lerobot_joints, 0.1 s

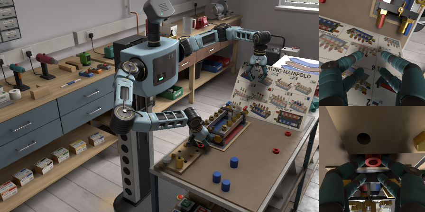R joints 60 55 -83 116 -96 56 56, 393 -81 34, 0 50 -86, -100 1 1, 28, tips 19 -19 131, 19 24 132, -19 19 131, -19 -19 131. L joints 118 69 -108 99 -79 96 -136, 462 359 230, 0 0 -100, -97 -26 0, 31, tips 19 23 131, 19 -24 131, -19 -23 131, -19 23 131. Torso joints 737. Base. Camera 996 -1211 889, -54 71 -46, 80 60 -2
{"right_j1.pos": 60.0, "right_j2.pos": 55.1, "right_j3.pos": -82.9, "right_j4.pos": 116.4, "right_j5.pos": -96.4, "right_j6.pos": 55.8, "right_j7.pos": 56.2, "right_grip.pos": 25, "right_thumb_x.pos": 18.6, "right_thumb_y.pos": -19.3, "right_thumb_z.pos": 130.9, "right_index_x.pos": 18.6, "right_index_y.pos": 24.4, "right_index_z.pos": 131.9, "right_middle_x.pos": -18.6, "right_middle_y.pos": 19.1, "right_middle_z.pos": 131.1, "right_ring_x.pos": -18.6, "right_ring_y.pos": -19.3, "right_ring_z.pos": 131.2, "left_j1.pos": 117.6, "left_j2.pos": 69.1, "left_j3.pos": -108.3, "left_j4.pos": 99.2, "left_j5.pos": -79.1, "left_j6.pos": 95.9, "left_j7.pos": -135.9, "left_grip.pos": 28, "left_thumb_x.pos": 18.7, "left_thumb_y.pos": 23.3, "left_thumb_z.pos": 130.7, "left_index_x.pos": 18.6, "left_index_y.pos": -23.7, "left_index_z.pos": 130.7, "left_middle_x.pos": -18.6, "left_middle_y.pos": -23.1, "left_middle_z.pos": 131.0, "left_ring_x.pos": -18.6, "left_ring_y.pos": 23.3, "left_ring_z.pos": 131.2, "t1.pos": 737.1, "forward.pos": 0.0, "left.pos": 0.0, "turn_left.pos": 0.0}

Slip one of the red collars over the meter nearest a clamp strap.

{"right_j1.pos": 59.9, "right_j2.pos": 55.0, "right_j3.pos": -82.9, "right_j4.pos": 116.1, "right_j5.pos": -96.5, "right_j6.pos": 55.6, "right_j7.pos": 56.0, "right_grip.pos": 6, "right_thumb_x.pos": 18.6, "right_thumb_y.pos": -1.9, "right_thumb_z.pos": 123.4, "right_index_x.pos": 18.6, "right_index_y.pos": -8.3, "right_index_z.pos": 117.4, "right_middle_x.pos": -18.6, "right_middle_y.pos": -8.2, "right_middle_z.pos": 117.5, "right_ring_x.pos": -18.6, "right_ring_y.pos": 8.5, "right_ring_z.pos": 117.6, "left_j1.pos": 117.6, "left_j2.pos": 68.9, "left_j3.pos": -108.3, "left_j4.pos": 99.0, "left_j5.pos": -79.0, "left_j6.pos": 95.9, "left_j7.pos": -135.9, "left_grip.pos": 28, "left_thumb_x.pos": 18.7, "left_thumb_y.pos": 23.4, "left_thumb_z.pos": 130.7, "left_index_x.pos": 18.6, "left_index_y.pos": -23.0, "left_index_z.pos": 130.6, "left_middle_x.pos": -18.6, "left_middle_y.pos": -22.3, "left_middle_z.pos": 130.4, "left_ring_x.pos": -18.6, "left_ring_y.pos": 22.5, "left_ring_z.pos": 130.8, "t1.pos": 736.9, "forward.pos": 0.0, "left.pos": 0.1, "turn_left.pos": 0.0}
